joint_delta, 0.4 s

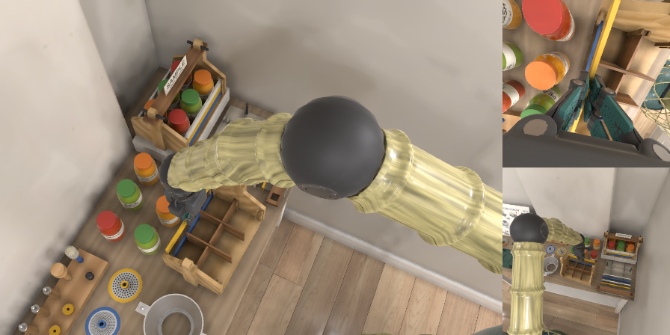R joints 123 -13 -4 95 22 -30 81, 777 -139 902, -1 0 -100, -100 2 1, 5. Torso joints 741. Camera 497 171 2003, 17 -40 -90, -89 -46 4

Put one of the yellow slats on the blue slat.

R483500500493502510499495
